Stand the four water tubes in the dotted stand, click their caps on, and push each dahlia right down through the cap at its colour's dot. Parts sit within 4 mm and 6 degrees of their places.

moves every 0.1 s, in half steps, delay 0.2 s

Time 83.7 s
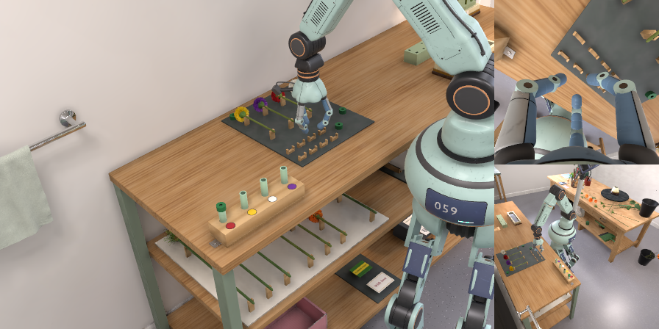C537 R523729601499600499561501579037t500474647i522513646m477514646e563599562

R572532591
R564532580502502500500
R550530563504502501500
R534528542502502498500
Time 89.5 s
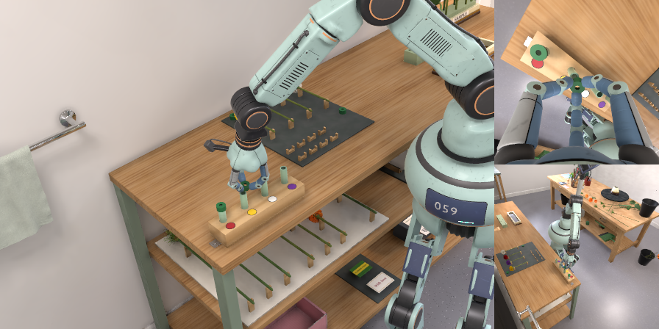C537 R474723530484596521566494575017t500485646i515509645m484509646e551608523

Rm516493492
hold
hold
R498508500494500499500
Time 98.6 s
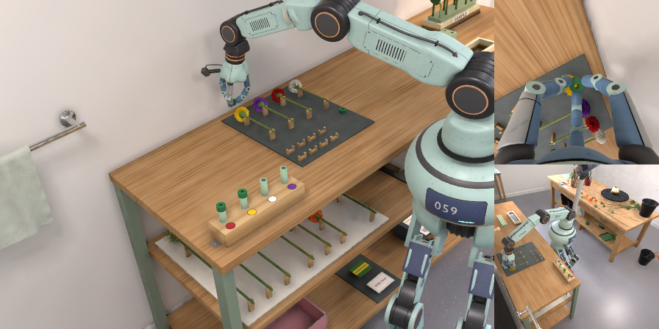C537 R465729648484598514527491596019t500483647i515508647m484509647e541641588

R517498373
R517514375
R516530379500500498500
R517548383
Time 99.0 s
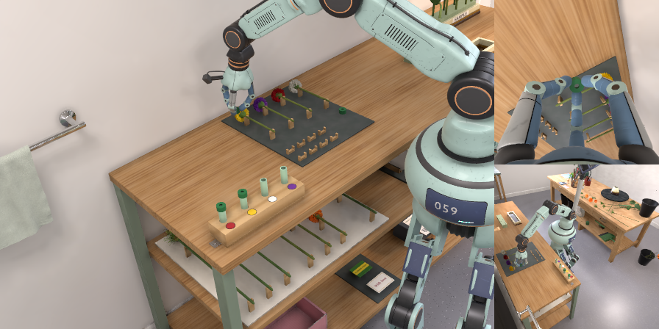C537 R468723621483598514527491596019t500483647i516508647m484509647e543621571

R514562389
R510572415
R508580442
R505572472
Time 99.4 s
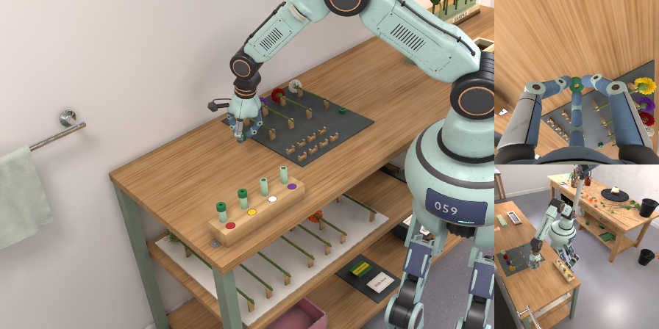C537 R472733596484598514527490596019t500483647i516508647m484509647e543616558

R502554490
R500532498500502500500
R500514500m503497498
hold
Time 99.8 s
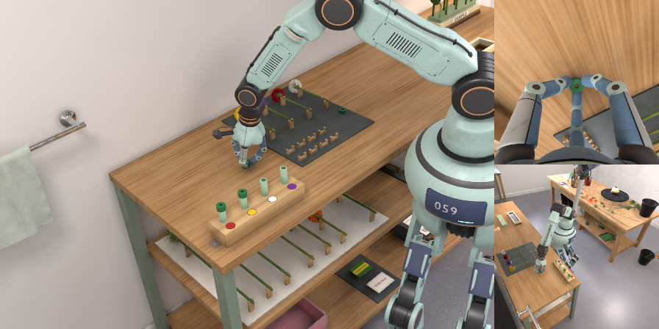C537 R473748588484598514527491596019t500483647i516508647m484509647e538623555

hold
R502498502t500503499i497498499m503497499
Rt500501500i499499500m501499500
R500496500t500499500i501501500m499501500
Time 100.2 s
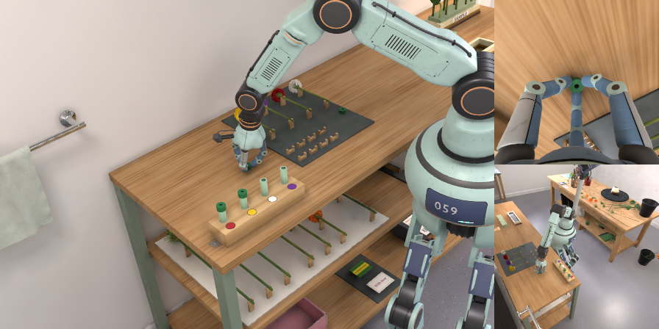C537 R473749587484598514528491596019t500483647i515508647m484509647e537624555

R498494500498500498500t500497500i503502500m497502500
R498490502491498490500t500495500i504503500m496503500
R497486506485498483500t500491500i507504500m493504500
R495486505483500481500t500494500m496503500
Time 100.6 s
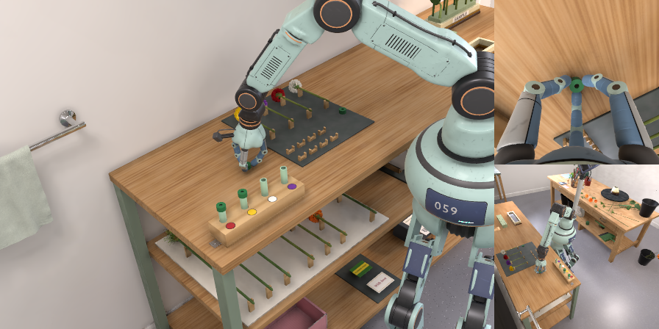C537 R473749588485598514528491596023t500481647i517509647m483510647e537623555

R495488503483500481500t500497499i503502499
R498492502488500488500
hold
R500498500
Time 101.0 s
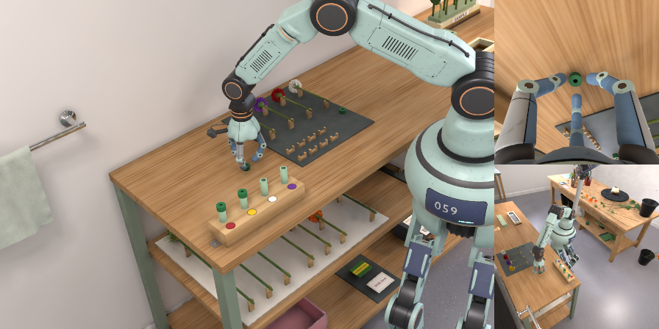C537 R473746588496600504526497596036t500474647i523513647m478513647e535628559

hold
hold
hold
R498502498
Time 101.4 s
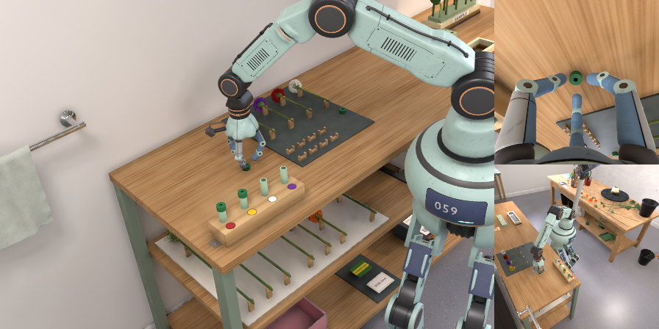C537 R473745588500600500526500596037t500474646i523513646m477514647e535628560

R499504496
R498514498
R500522500
R500522500
R500516500
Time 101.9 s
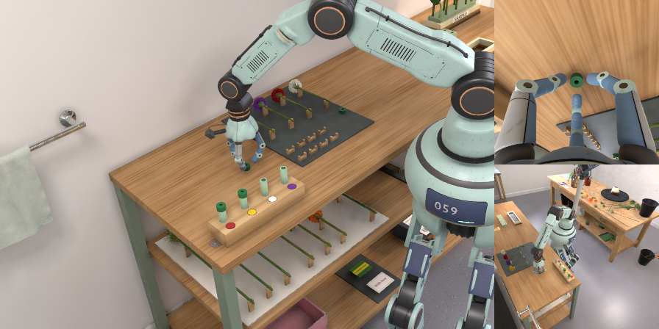C537 R473747588500600500526500596037t500474646i523513646m477514647e535629560

hold
hold
hold
Rt500505500i496498500m505497500
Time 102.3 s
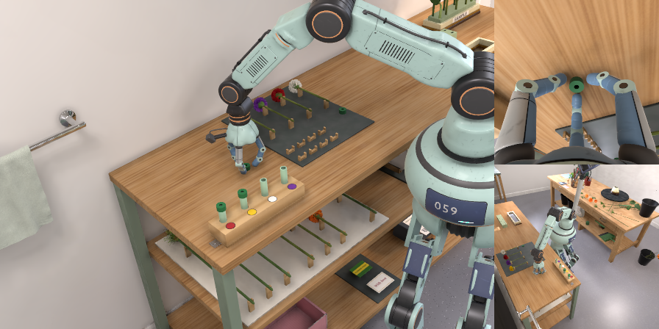C537 R473750588500600500526500596037t500474646i523513646m477514647e533631561

hold
Rt500505500m505497499
Rt500505500i496498500m505496499
Rt500505500i496498500m504497500
Rt500505500i496498500m504497500
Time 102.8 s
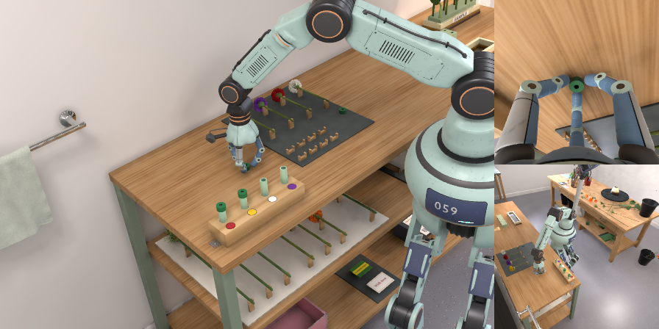C537 R473750588500600500526500596028t500479646i520511646m482511647e534631561

Rt500499500i496498500m499500500
Rt500501499i499499499m502499499
Rt500506497i494496497m508495496
Rt500511495i490494494m513492493
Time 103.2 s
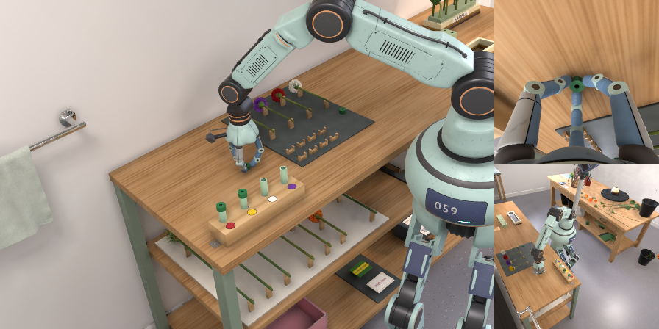C537 R473750588500600500526500596021t500481647i516510647m484509647e534631561

R500492500t500510496i491494495m511493494
R500476500m510494495
R504458490502498502500
R509442471506498503500m509493495
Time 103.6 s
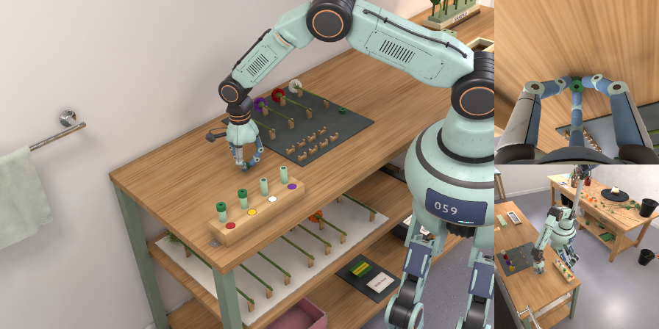C537 R473749588500600500526500596018t500483646i515509646m486509646e534631561

R515438446509500506500
R523440421511502508500
R529448401513500510500
R530454395513500510500
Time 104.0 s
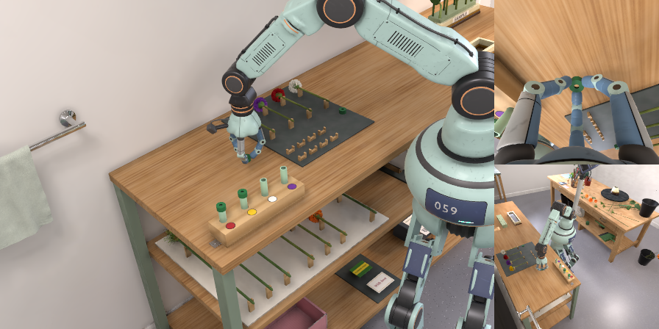C537 R475737580496600505526496596018t500483646i515509646m486509646e539621555

R531460398513500508500
R529462399513500508500
R528468405511500508500
R524476417509500506500
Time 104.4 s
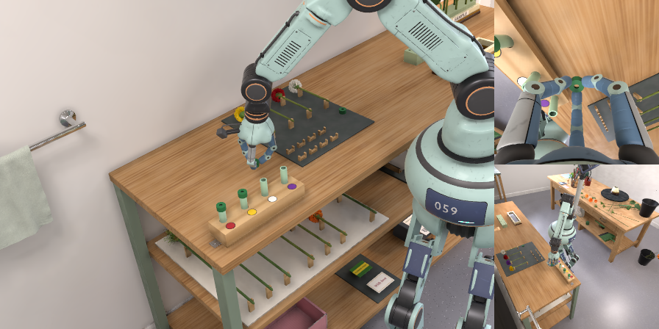C537 R481728561489598513527490596018t500483646i515509646m486509646e550607539

R518488438505500505500
R510504463
R505510485
R499508496
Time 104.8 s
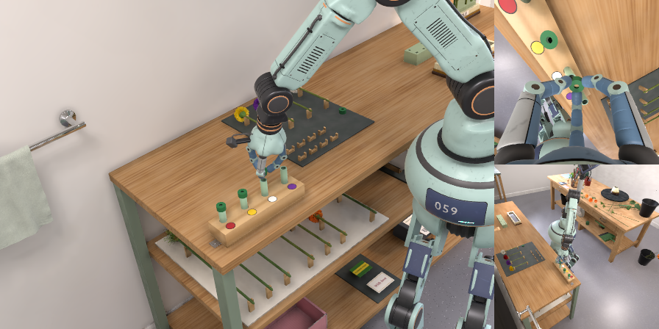C537 R487723542483596520527485595018t500483646i515509646m486509646e558601528

Rm508492495
R500500500
hold
hold
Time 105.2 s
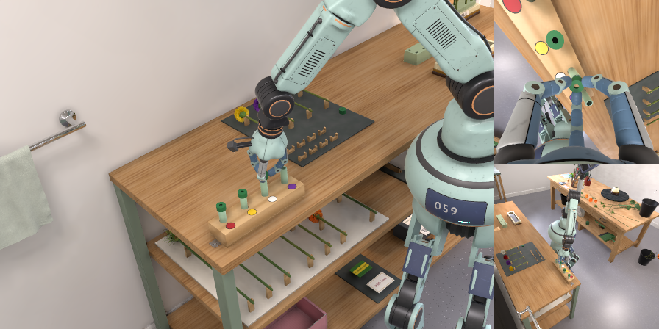C537 R487724541483597520527485595018t500483646i515509646m486508646e558601527

R502508500496500501500
R502514502491500503500
R502512502491500503500
R500506502
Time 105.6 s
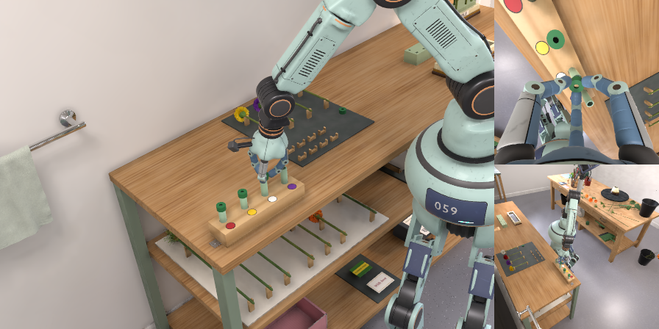C537 R487725541482597518527487595018t500483646i515509646m486508646e558601527

R497502504
R495502505
R495502507497500495500
R495502507489500490500
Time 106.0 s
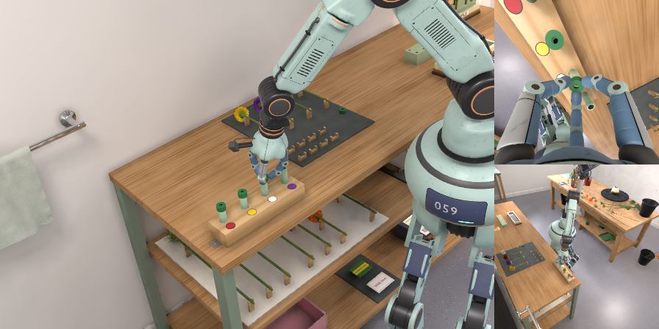C537 R486726541482597515527490596018t500483646i515509646m486508646e557601529

R495500507480500485500
R495502505475500482500
R496506501478500484500
R496506499484500487500t500510495i492494496m509493495
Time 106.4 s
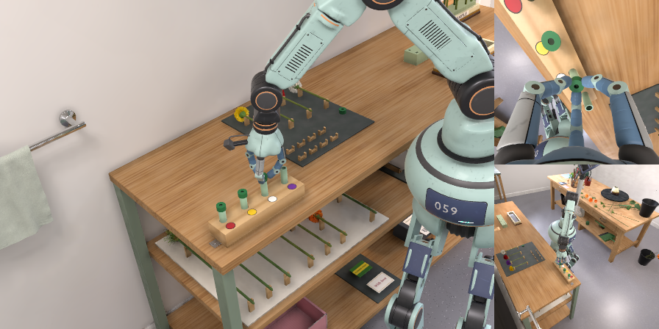C537 R486727543491599505527497596018t500483646i515509646m486508646e554603531

R500508498491500492500
R502508498
R502510498t500510496
R500512500
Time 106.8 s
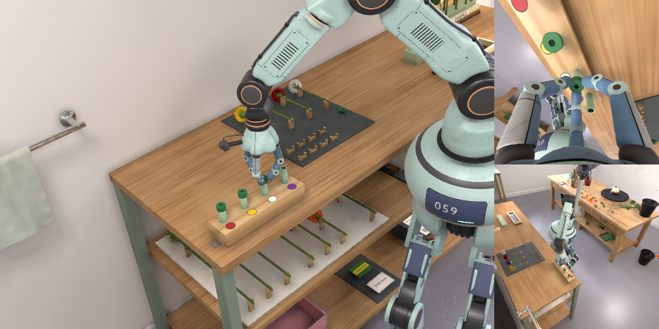C537 R486728542498600496527504596018t500483646i515509646m486508646e550607535

R500508500
Rt500511495i490493495m511492494
Rt500512494i489492494m512491493
Rt500513494i488492494m513491493
Rt500509496i491494496m510493495
R500502500t500503499i497498499m503497499
R500498500t500499500i501500500m499500500
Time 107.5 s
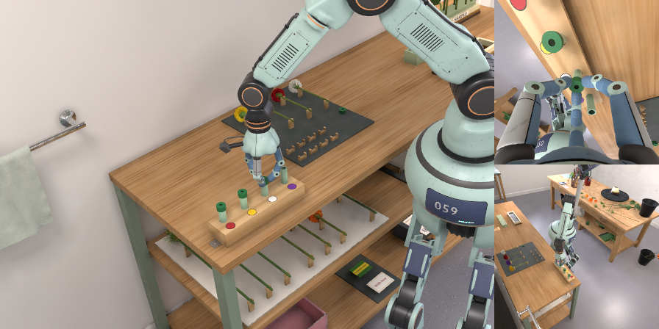C537 R486729542498600496527505596017t500483646i515509645m486508646e549607535

R500498500t500497500i503502500m497501500
R500494500t500495500i504502500m496502500
R500480502t500492500i507504500m492505500
R505466507i505503500m494504500
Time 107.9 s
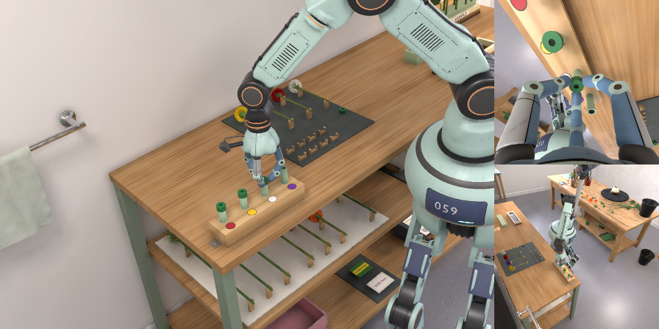C537 R486729542498600496527504596022t500480646i517510646m484509646e550607535

R521462532500502500500t500497500i503502501
R539472561500508500500
R553490586500512498500
R563506600500516498500
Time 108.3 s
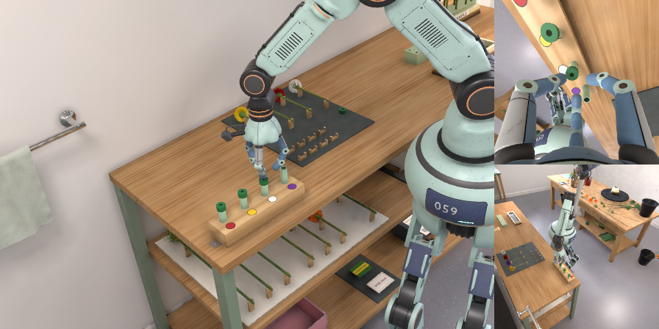C537 R488723545498600496527504596036t500474647i522513646m478513646e553603536

R564514604502518498500
R564516602502518498500
R566518604502518498500
R566518604502518498500i501500500
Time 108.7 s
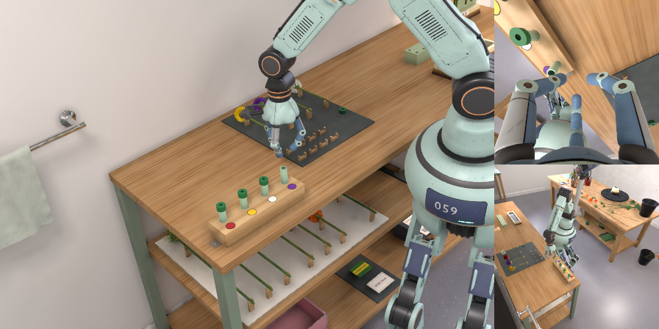C537 R501723569498600496539504592036t500474647i522513647m477513646e559599545

R564518602502518498500
R566518604502518498500
R566518604502518498500
R564518602504518499500
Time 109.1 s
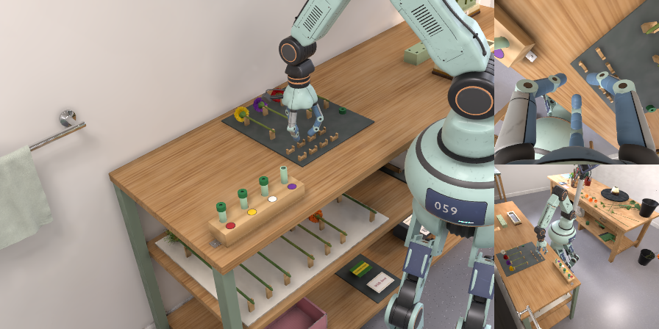C537 R515727592498600497552503585037t500474647i523513647m477513646e561599557

R562518602504516499500
R564518604502516498500
R564518606502518498500
R564518604502518498500
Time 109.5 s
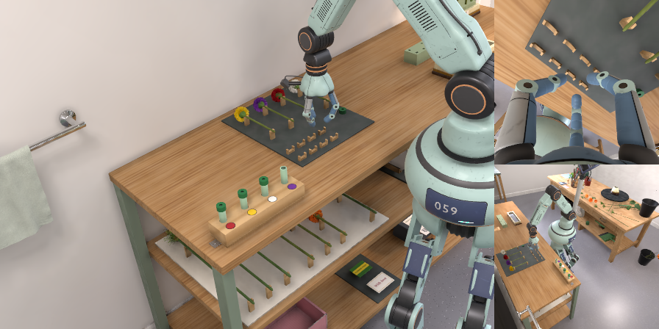C537 R529731614499600498562502578037t500474647i523513647m477513646e564601570

R564518602502518498500
R561518599504516499500
R552520588504514499500
R545522572502510498500
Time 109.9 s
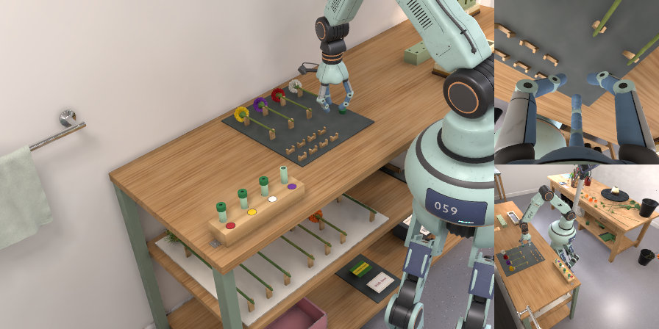C537 R543735637499600499572501569037t500474647i523513647m477513646e569606586

R529522545502506498500
R513522522
R503514509
hold
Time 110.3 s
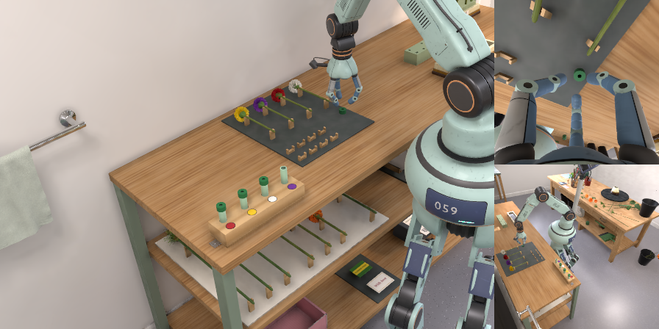C537 R551740651500600500577500564037t500474647i523513647m477513646e573612597

R500500500
hold
hold
R500512500
R502522500
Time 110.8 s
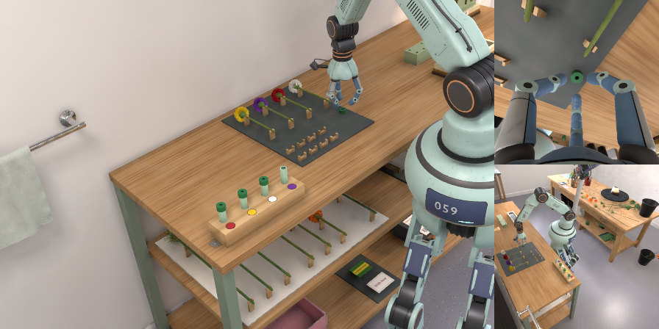C537 R552741652500600501577500564037t500474647i523513647m477513646e573613598

R502526500
R500526500
R500522500
R500516500
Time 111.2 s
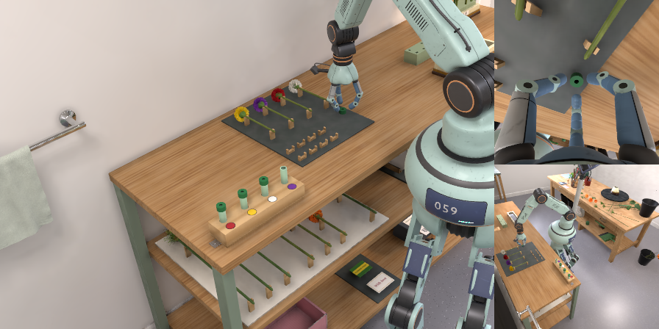C537 R552746652500600501577500564037t500474647i523513647m477513646e572615600

hold
R500504500
hold
R500500500
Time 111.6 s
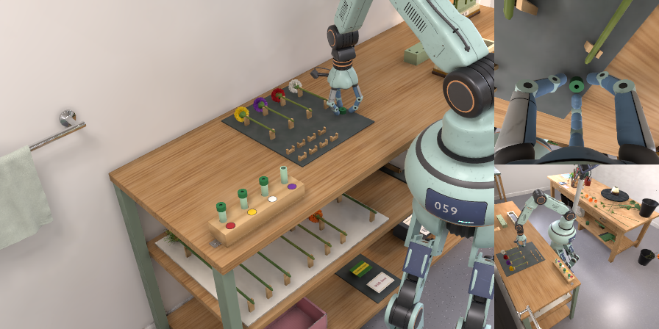C537 R552748652500600501577500564037t500474647i523513647m477513646e571617601

Rt500505500i495497500m504498500
hold
Rt500505500i495497500
Rt500505500i495497500m504498500
Rt500505500i495497500m504498500
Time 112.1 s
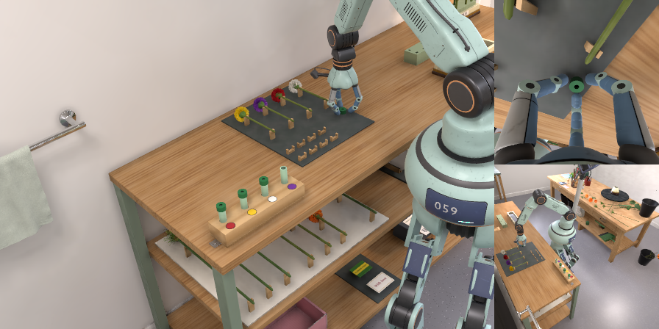C537 R552749652500600501577500564030t500477647i520511647m479512646e571617601

Rt500505500i495497499m504498500
Rt500505500i495497499m504498500
Rt500503499i495498498m503498499
Rt500507496i490494495m509495495
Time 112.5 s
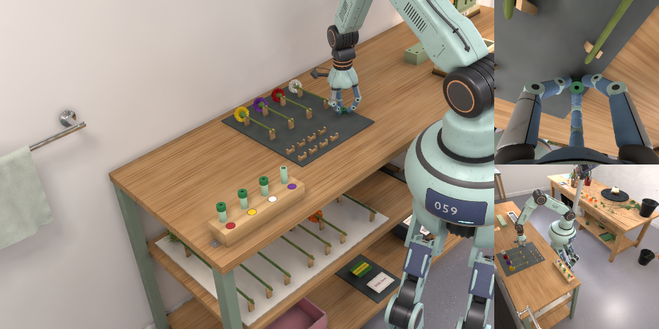C537 R552749652500600501577500564021t500483647i516509647m483510647e571617601

Rt500511494i485491491m515491491
R500498500t500511494i485491491
R500482500
R497464495
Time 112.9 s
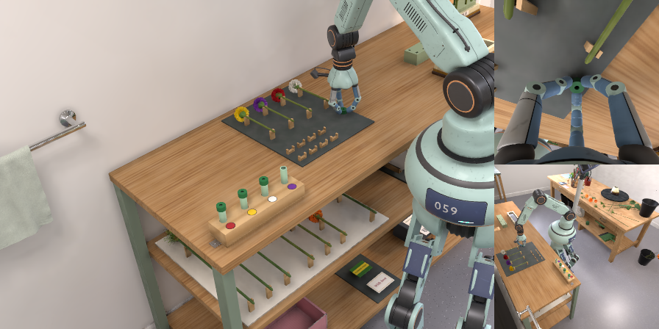C537 R552749652500600501577500564017t500484646i514508647m484509646e571617601

R486450473502500500500
R472444449504500503500
R459452420506502503500
R448466400505502505500
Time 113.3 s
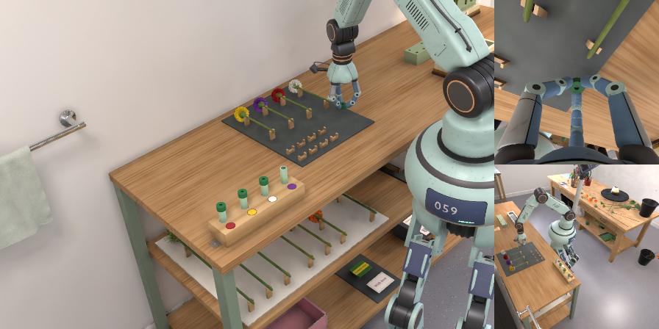C537 R551742650500600502577499564017t500484646i514507646m484509646e572612597

R443476393505500505500
R445480394505500505500
R443482391505500505500
R443482391505500505500
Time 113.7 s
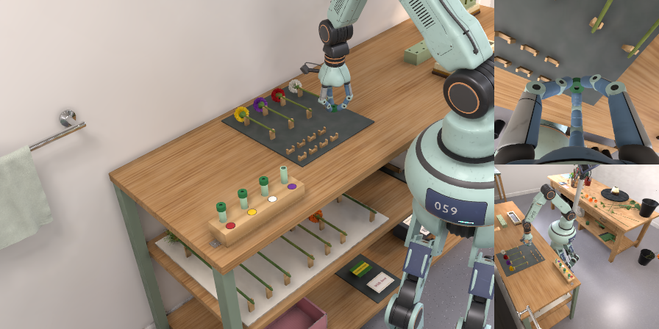C537 R542734633497600506577499563017t500484646i514507646m484509646e569602580

R443482391505500505500
R443482391505500507500
R443482393505500507500
R443482391505500505500i485493492
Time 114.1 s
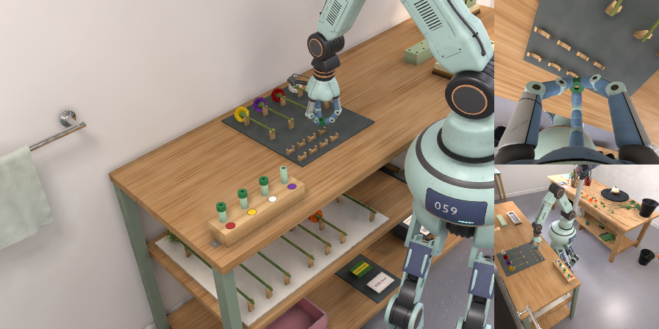C537 R528729606493599511577498563017t500484646i514507646m484509646e567596562

R441482391505500505500
R441482391505500505500
R443484393505500505500
R442484395505500507500
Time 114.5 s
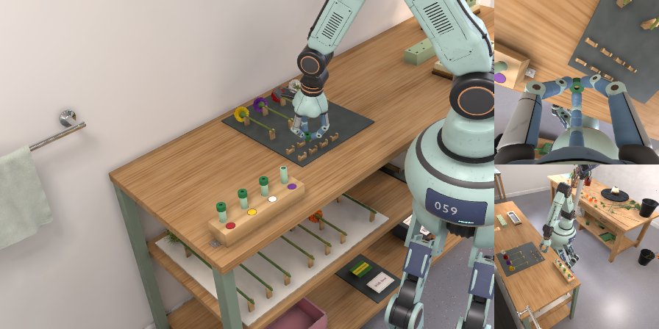C537 R517726585489598516577499563017t500484646i514508646m484509646e567594546

R449488406503500507500
R459496420503500505500
R472508449
R486516473
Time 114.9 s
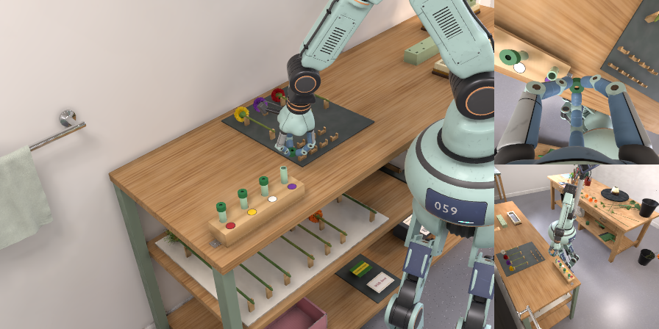C537 R504722560484597520577499564017t500484646i514508646m484509646e567594534

R495512491
R498504498
hold
hold
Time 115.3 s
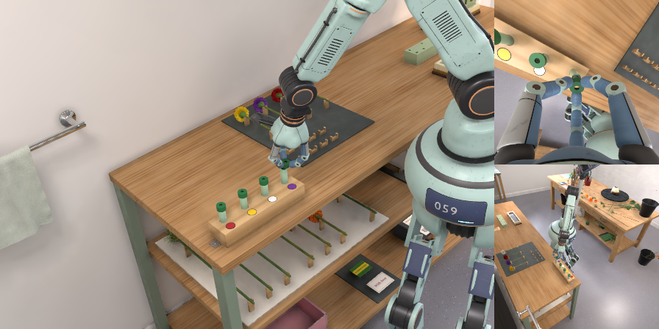C537 R500724552483596521577499564017t500484646i514508646m484509646e565596531

hold
R498506502498500500500
R496512501496500499500
R496512501
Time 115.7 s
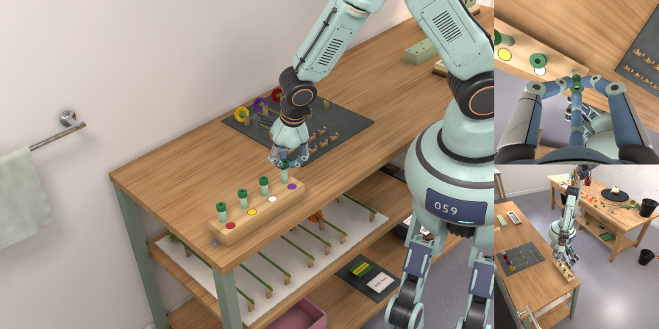C537 R500724552483596521577500563017t500484646i514508646m484509646e564596531

R498508502
R497502504
R495500505498500498500
R493500507495500495500
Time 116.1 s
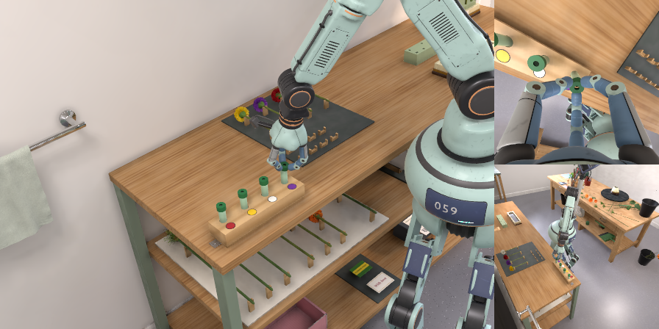C537 R500727552484597519577500563017t500484646i514508646m484509646e562597532

R493502507489500490500
R495502507482500485500
R495504505477500482500
R495506503476500484500
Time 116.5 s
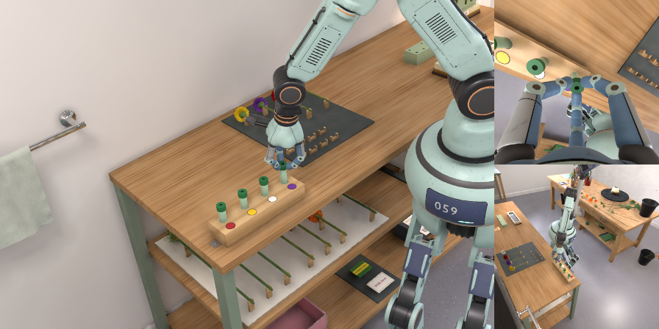C537 R498727553489598514577499563017t500484646i514508646m484509646e561598534

R498506502482500487500
R500508498
R502508498
R502510498498500500500i486493493m515492492
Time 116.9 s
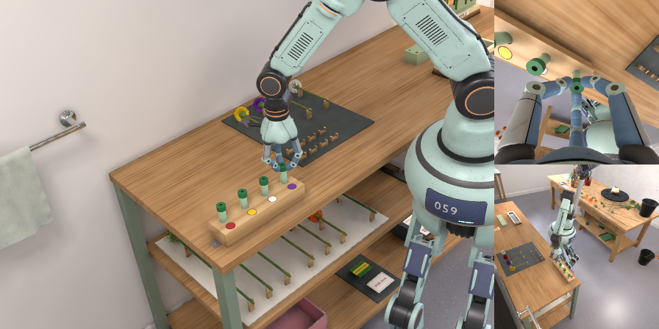C537 R498728554500600500577500564017t500484646i514508646m484509646e556602539

R502512500
R500510500
hold
hold
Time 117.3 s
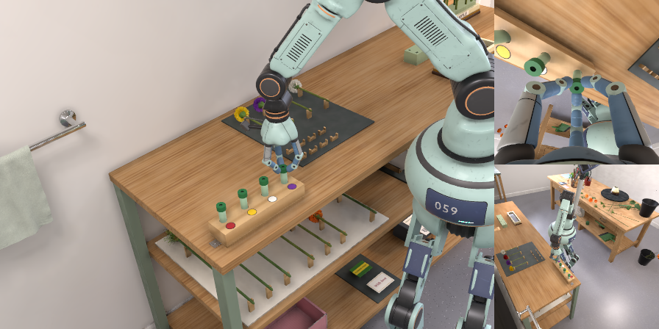C537 R498729554501600499577500564017t500484646i514508646m484509646e554602539

hold
R500504500t500505498i493496497m508496497
R500500500t500500501i499500500m501500500
R500498500t500498500i502501500m498501500
R500496500t500496500i503502500m497502500
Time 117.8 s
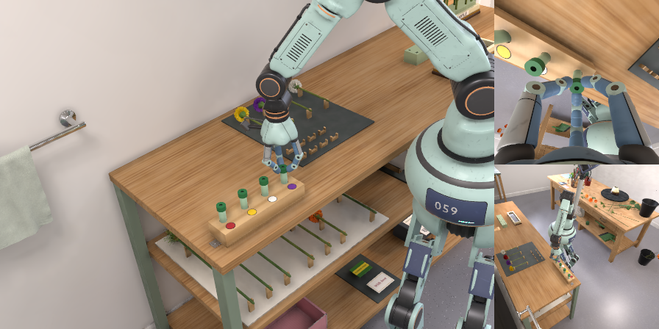C537 R498729553501600499577500564018t500484646i514508646m484510646e554602539

R500486500t500492499i508505499m493504499
R500474500t500492500i508504500m493504500
R500470500i506503500m497502500
R500472500
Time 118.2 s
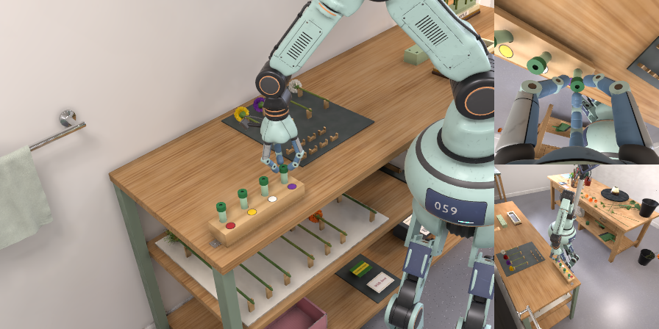C537 R498728553501600499577500563026t500479646i517510646m481511646e555602539

R500482500
hold
hold
hold
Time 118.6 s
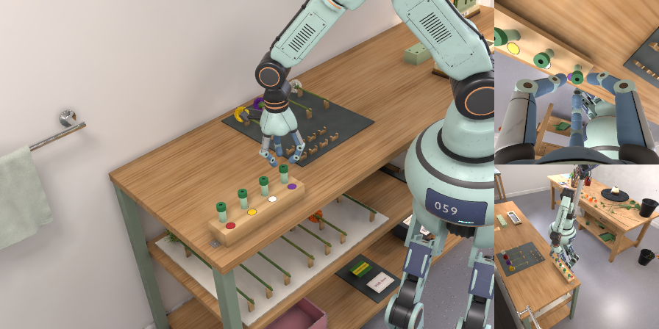C537 R498722553501600499577500563037t500474646i523513646m477514646e559599538

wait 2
R500490510t500504500i496498500m508495500
R504482527
R507488554t500504500i496498500m503498500
R509498579t500504500i496498500m503498500
